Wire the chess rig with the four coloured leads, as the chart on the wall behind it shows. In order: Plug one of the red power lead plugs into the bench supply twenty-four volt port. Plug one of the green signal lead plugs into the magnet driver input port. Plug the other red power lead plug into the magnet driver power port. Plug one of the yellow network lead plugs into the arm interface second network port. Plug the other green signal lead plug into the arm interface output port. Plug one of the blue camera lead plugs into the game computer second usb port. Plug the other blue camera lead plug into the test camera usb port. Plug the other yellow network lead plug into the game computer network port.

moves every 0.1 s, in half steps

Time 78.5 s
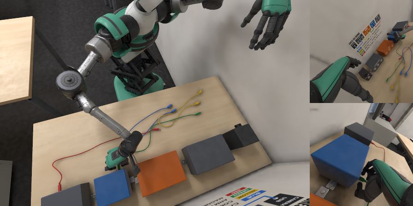C563 R471686255508598480405501468014t518526607i518566608m506543567r491541559l478540553e427623327 L585573354498600492504508600096t515512623i521394624m504394625r487393622l472396602e577587437

R500494502t499501500i499501500
R496478512m500501505r499500504l500500502
R490458528r500500502l501498503
R479444556t500501500r500500502l501498503
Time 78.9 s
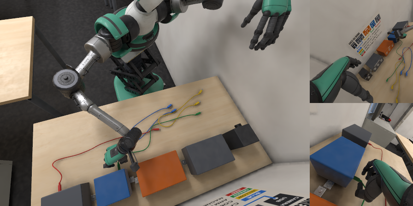C563 R470682258508598480405501468013t517527607i517566608m506544573r490541564l478540556e424622328 L585573354498600492504508600096t515512623i521394624m504394625r487393622l472396602e577587437

R479440578500496500500r500500502
R499448584498480500500r500500502l500500502
R529460578496462500500
R555474567494448500500
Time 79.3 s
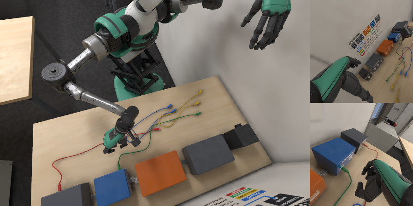C563 R471671275511597479412500452012t517528607i517566608m506544574r490540566l479538559e413622335 L585573354498600492504508600096t515512623i521394624m504394625r487393622l472396602e577587437

R567484557494442498500l500501501
R571494553494440498500
R571502551494440496500
R571512551494440494500
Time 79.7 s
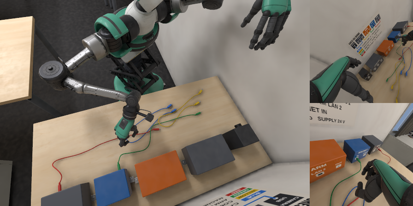C563 R486670286522596481439498420012t517528607i517566608m506544574r490540566l479539560e409622338 L585573354498600492504508600096t515512623i521394624m504394625r487393622l472396602e577587437

R571522551496440494500
R569534551496438494500
R569542549496440492500
R567548545496442492500
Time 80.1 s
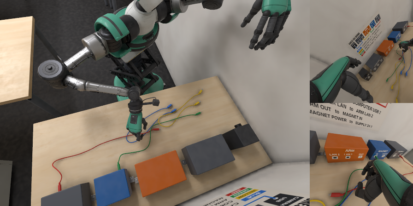C563 R499676295531594488472497404012t517528607i517566608m506544574r490540566l479539560e407622339 L585573354498600492504508600096t515512623i521394624m504394625r487393622l472396602e577587437

R561548541498448492500
R551544535498456494500
R540534527498466494500
R522520514500480496500
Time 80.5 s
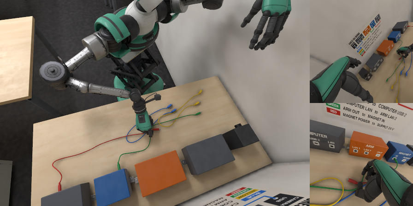C563 R510685302537593498503496400012t517528607i517566608m506544574r490540566l479539560e408623338 L585573354498600492504508600096t515512623i521394624m504394625r487393622l472396602e577587437

R506508504
hold
hold
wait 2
R508504500
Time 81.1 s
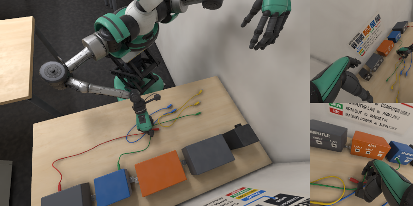C563 R511686303537593499507497400012t517528607i517566608m506544574r490540566l479539560e408623338 L585573354498600492504508600096t515512623i521394624m504394625r487393622l472396602e577587437

R516512500
R520524500
R520530500
R514530500
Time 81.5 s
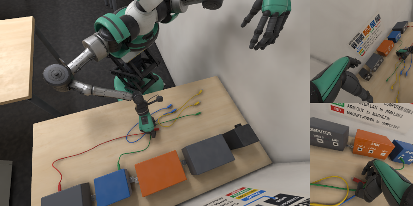C563 R514690303537593499507497400012t517528607i517566608m506544574r490540566l479539560e412624335 L585573354498600492504508600096t515512623i521394624m504394625r487393622l472396602e577587437

R506522500498500500500
R502512500
hold
hold
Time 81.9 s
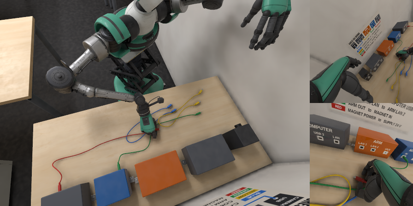C563 R515693303537593499507496400012t517528607i517566608m506544574r490540566l479539560e414625334 L585573354498600492504508600096t515512623i521394624m504394625r487393622l472396602e577587437

hold
R498502500
R498506500
R500508498
R502508498
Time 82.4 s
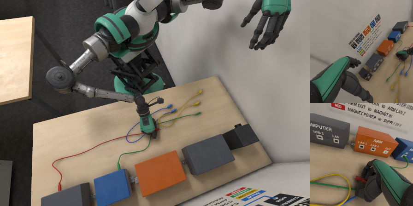C563 R515694303537593499506496400012t517528607i517566608m506544574r490540566l479539560e414625334 L585573354498600492504508600096t515512623i521394624m504394625r487393622l472396602e577587437

R500500500
R500498500
hold
hold
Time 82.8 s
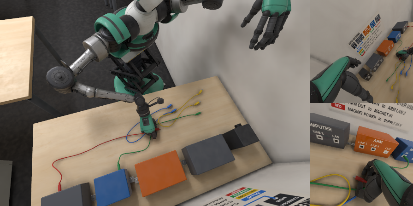C563 R515694303537593499507496400013t517528607i517566608m506544574r490540566l479539560e414625334 L585573354498600492504508600096t515512623i521394624m504394625r487393622l472396602e577587437

Rt500501499
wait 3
R500500500t500501500
hold
hold
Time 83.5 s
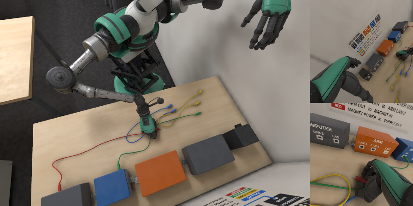C563 R515694303537593499507496400012t517528606i517566608m506544574r490540566l479539560e414625334 L585573354498600492504508600096t515512623i521394624m504394625r487393622l472396602e577587437

R500500504
R500500508
hold
Rt500499501
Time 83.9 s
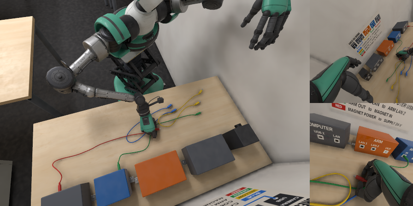C563 R515694303537593499507496400011t517530606i517566608m506544574r490540566l479539560e414625334 L585573354498600492504508600096t515512623i521394624m504394625r487393622l472396602e577587437

hold
hold
Rt500504500i501494499
hold
Ri501495500
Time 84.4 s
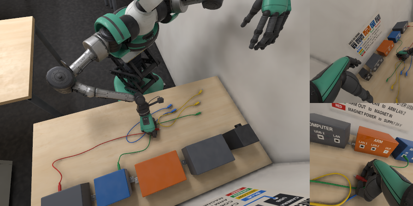C563 R515694304537593499507496400006t518532606i518562607m506544574r490540566l479539560e414625334 L585573354498600492504508600096t515512623i521394624m504394625r487393622l472396602e577587437

Ri501495500
Rt500502500i501495500
Rt500502500i500495500
Rt500503500i500495500
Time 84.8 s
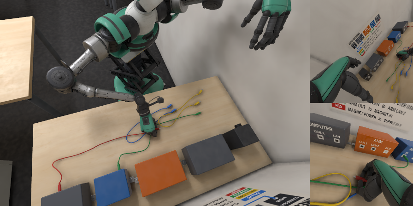C563 R515694304537593499506496400002t518534607i519557608m506544574r490540566l479539560e414625334 L585573354498600492504508600096t515512623i521394624m504394625r487393622l472396602e577587437

Rt500499500i500499500
Rt500504497i501495497m500500499r500500499l500500499
Rt501509495i502491495m500500497r500500497l501500497
Rt501512494i502489494
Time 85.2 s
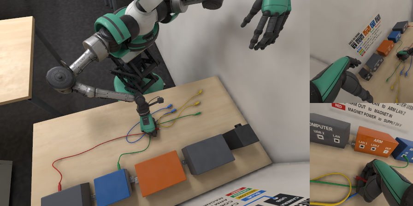C563 R515694303537593499506496400001t518534606i519556608m506544572r490540564l479539558e414625334 L585573354498600492504508600096t515512623i521394624m504394625r487393622l472396602e577587437

R500500502m500500497r500500497
Rt500510496i501490495m500500497r500500497l501500497
Rt500506497i500493496m500500497
Rt500505498i500494497m500500497r500500497
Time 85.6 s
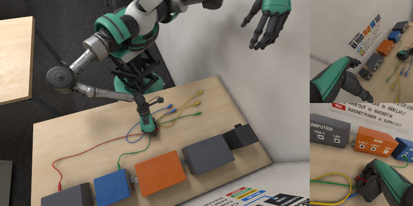C563 R515694304537593499507496400000t518534606i519556608m506544568r491540561l480539555e414625334 L585573354498600492504508600096t515512623i521394624m504394625r487393622l472396602e577587437

Rt500507497i501493496m500500497r500500497l500500498
Rt501508496i502492495m500500497l500500498
R500498500t501510495i502490494m500500497r499501497l500500498
R508484500t501511495m500500497l500501498
R518462500500504496500t501510496m500501498
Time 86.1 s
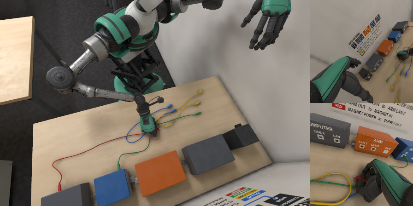C563 R516694304537593499506496400000t518535606i519556608m506544564r490541558l479540552e414625334 L585573354498600492504508600096t515512623i521394624m504394625r487393622l472396602e577587437

R526436498500512488500t500506497i501494496m500501498r500501498
R524420496498522480500i501494497r500501499l500501499
R522416496498526474500
R518422494498526474500r500502499
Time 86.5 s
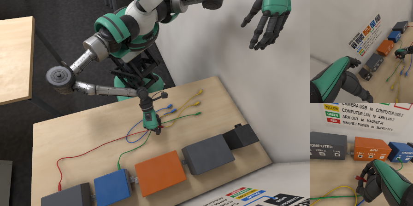C563 R521679303548588493493495400001t518535606i518556609m506545562r490542556l478541551e415624333 L585573354498600492504508600096t515512623i521394624m504394625r487393622l472396602e577587437

R514436494500522478500l500501500
R510450496500518482500
R506472498500510490500
R502488500
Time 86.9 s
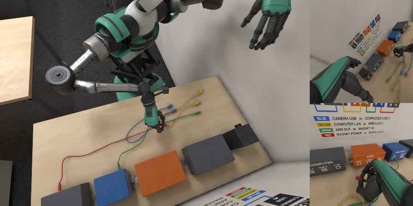C563 R523669302557581486480497402001t518535606i518556609m506545562r490543556l478542551e416623333 L585573354498600492504508600096t515512623i521394624m504394625r487393622l472396602e577587437

hold
hold
R500500500
hold
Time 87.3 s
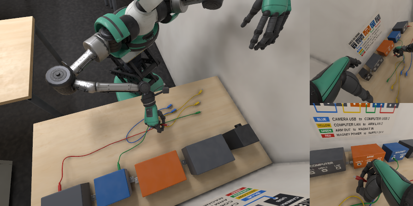C563 R524668301557581486480497402001t518535606i518556609m506545562r490543556l478542551e416623333 L585573354498600492504508600096t515512623i521394624m504394625r487393622l472396602e577587437

hold
R476492492500510502500
R450482479502522504500
R423470467504532508500
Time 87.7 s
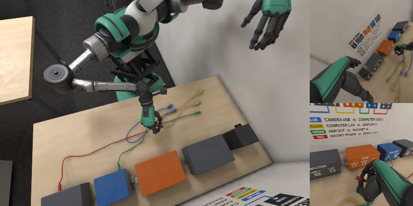C563 R519667299555582482473497404001t518535606i518556609m506545562r490543556l478542551e414622334 L585573354498600492504508600096t515512623i521394624m504394625r487393622l472396602e577587437

R407466460504540510500i502493496
R395466456506544510500t501508496i502492495
R393470452508544510500t501509496i502491494
R391478450508546510500t501510495i501490493
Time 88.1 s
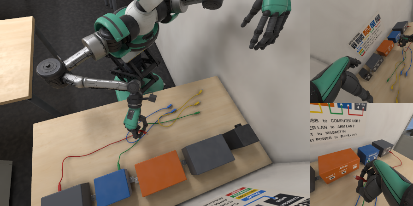C563 R496660289541586471444498417001t518535606i519556609m506545562r490543556l478542551e407621339 L585573354498600492504508600096t515512623i521394624m504394625r487393622l472396602e577587437

R389488450508546510500t501511495i502489493e478504518
R389504452510546510500t501511494i502488493e482508518
R393518452510546508500
R397538452510544508500
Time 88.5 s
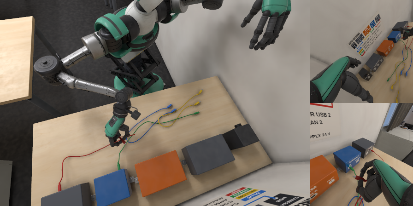C563 R473662279526590466421499439000t518535606i521555609m506545562r490543556l478542551e403622343 L585573354498600492504508600096t515512623i521394624m504394625r487393622l472396602e577587437

R403554454510542506500
R411570458510538504500
R419580463508534504500
R429582467506530504500
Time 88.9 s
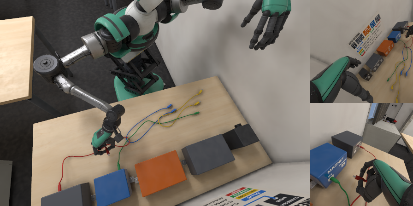C563 R457674272516593467409500458001t518535607i522556609m506545562r490543556l478542551e402621344 L585573354498600492504508600096t515512623i521394624m504394625r487393622l472396602e577587437

R443576467506524504500
R469552461504516502500
R493526456502508500500
R505508468
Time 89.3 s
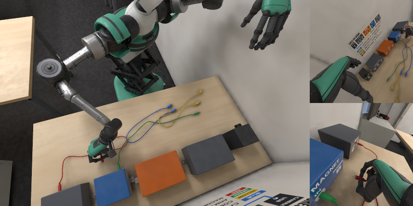C563 R449686263510594468405500470001t518535607i522556609m506545562r490543556l478542551e405622341 L585573354499600492504508600096t515512623i521394624m504394625r487393622l472396602e577587437

hold
Rt501510495i499489493
Rt501507497i498492495
R500498500t501505498i498493496
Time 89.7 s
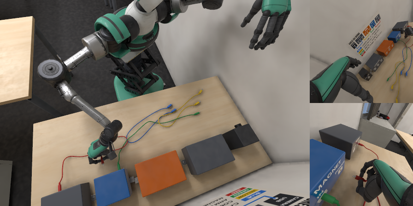C563 R450686262510594468405500470001t518535607i522556609m506545562r490543556l478542551e407622340 L585573354498600492504508600096t515512623i521394624m504394625r487393622l472396602e577587437

hold
Ri501494496
Rt501506497
hold
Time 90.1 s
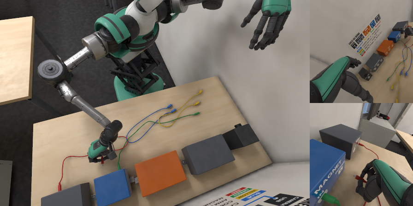C563 R450686262510594468405500470001t519534607i519555609m506545562r490543556l478542551e407622340 L585573354498600492504508600096t515512623i521394624m504394625r487393622l472396602e577587437

hold
hold
hold
hold
R504498482502494502500
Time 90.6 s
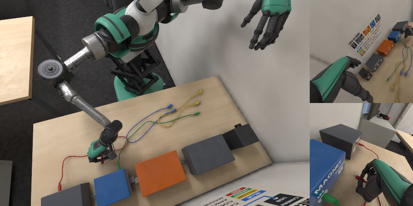C563 R450686262510594468405500470001t519534607i519555608m506545562r490543556l478542551e407622340 L585573354498600492504508600096t515512623i521394624m504394625r487393622l472396602e577587437

R509498464502486502500
R511498458502482500500
R509498466502486500500t500506497
R506496474500492500500t500508496i501493496
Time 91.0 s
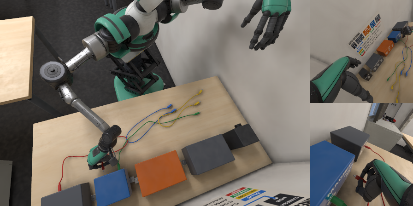C563 R452686255513595471408500461001t519534607i519555608m506545562r490543556l478542551e409623337 L585573354498600492504508600096t515512623i521394624m504394625r487393622l472396602e577587437

R506498482
hold
R500500498500500500500
R500498500t500506497i501494497
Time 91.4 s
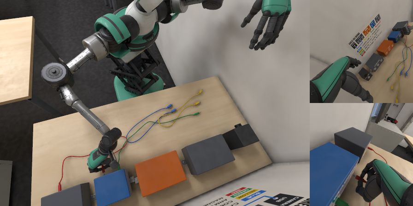C563 R453686253513595471409500459001t519534607i519555608m506545562r490543556l478542551e411623336 L585573354498600492504508600096t515512623i521394624m504394625r487393622l472396602e577587437

Ri501495497
hold
hold
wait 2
R500500498
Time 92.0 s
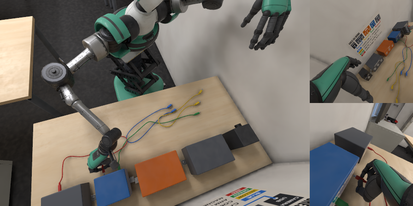C563 R453686252513595471409500459001t519534607i519556609m506545562r490543556l478542551e411623336 L585573354498600492504508600096t515512623i521394624m504394625r487393622l472396602e577587437

hold
R500500496
R502500494
R502498492
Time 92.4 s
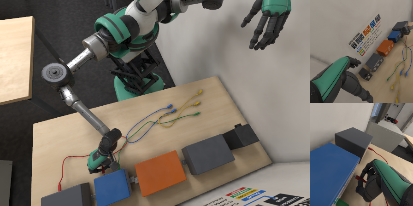C563 R453686252513595471409500459001t519534607i519556609m506545562r490543556l478542551e411623336 L585573354498600492504508600096t515512623i521394624m504394625r487393622l472396602e577587437

R502498492500502500500
R502498492500506500500t499506497i501494496
R504500492500506500500
R502500494500504500500t501507496i502492495
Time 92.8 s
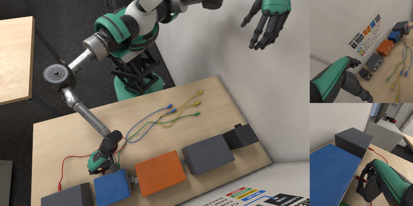C563 R453686250512595471408500462001t517534607i518556609m506545562r490543556l478542551e413623335 L585573354498600492504508600096t515512623i521394624m504394625r487393622l472396602e577587437

Rt502508496i502491495
Rt502510495i502490494
Rt502511495i502489494
Rt502512494i502488493
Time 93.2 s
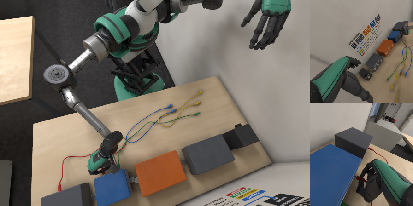C563 R453686250512595471407500463001t517535606i519556608m506545562r490543556l478542551e413623334 L585573354498600492504508600096t515512623i521394624m504394625r487393622l472396602e577587437

R502498496500502500500t503517490i503483488m500500501r500500501
R508498494500508500500t504523485i501477481
R506498494500510500500i504477481
R504498490500508500500t506524484r499500499
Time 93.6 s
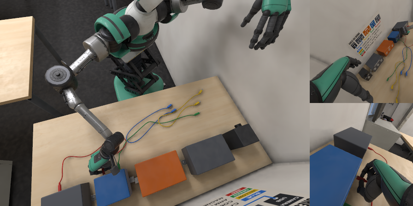C563 R454686250511595471406500466000t516535606i519556609m506545563r490543557l478542551e415624333 L585573354498600492504508600096t515512623i521394624m504394625r487393622l472396602e577587437

R504498488500506500500
R504498486500506500500
R504500488498506500500
hold
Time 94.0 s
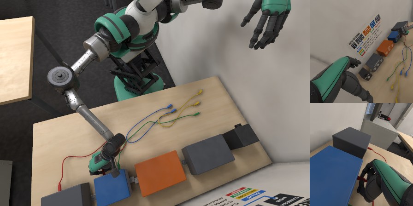C563 R454686249509595470405500470000t515536606i518556609m506545563r489543556l478542551e417624332 L585573354498600492504508600096t515512623i521394624m504394625r487393622l472396602e577587437

R502500490
hold
hold
R498498496500494500500
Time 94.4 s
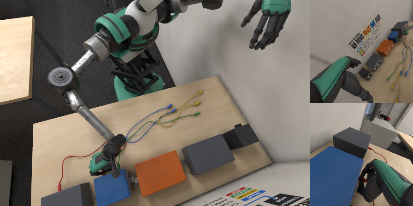C563 R454686248509595470404500471000t516536606i518556609m506545563r489543556l478542551e417624332 L585573354498600492504508600096t515512623i521394624m504394625r487393622l472396602e577587437

R496498500500486500500
R496498502500484500500
R496500504500488500500
R496498504500492500500t505520487i505480485m500500499
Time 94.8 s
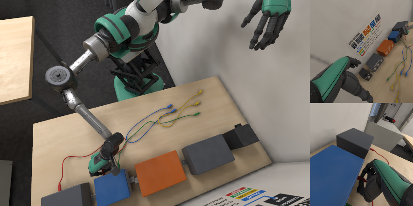C563 R454686248511595471407500463000t517536606i518556609m506545563r489543556l478542551e415624333 L585573354498600492504508600096t515512623i521394624m504394625r487393622l472396602e577587437

Rt505516491i504484489m500501498r500501499l500500499
Rt504518490i504483488m500501499
Rt504520488i504481486
Rt504522486i505479484m500500501l501500500
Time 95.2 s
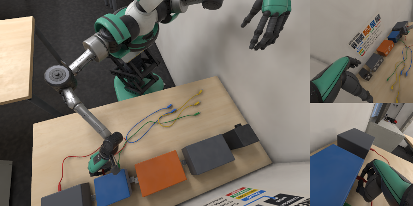C563 R454686249512595471408500460000t518535607i519555609m506546562r490544555l478542550e414623334 L585573354498600492504508600096t515512623i521394624m504394625r487393622l472396602e577587437

Rt502512494i502488493l500500501
R500498500t500499500i500499500m500500499l500500501
R500498498i500501500m500500499l499500500
Rt500498500i498502499l500500499
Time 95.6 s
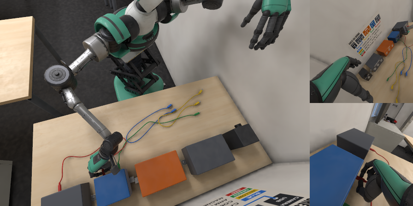C563 R454686249512595471408500461002t518534607i520556610m506546562r490544555l477542551e414623334 L585573354498600492504508600096t515512623i521394624m504394625r487393622l472396602e577587437

Rt500498500i499502499
Rt500497500i499503499m500500501r500499501l501500500
Rt500492500i498509499m500499505r500498504l501499503
Rt499492501i498509499m500499506r501496505l502497504
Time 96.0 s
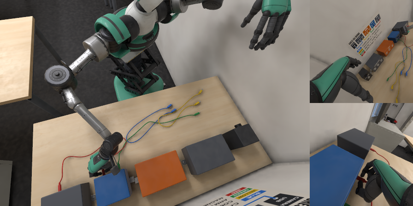C563 R454686248512595471408500461008t518530607i518560608m506545563r490543556l477542551e414623334 L585573354498600492504508600096t515512623i521394624m504394625r487393622l472396602e577587437

Rt500497499m500498508r500499505l501498504
R500496504i500502500m500499508r500499503l501499506
R494478514t500502499r500500502l500500505
R487458530r500500502
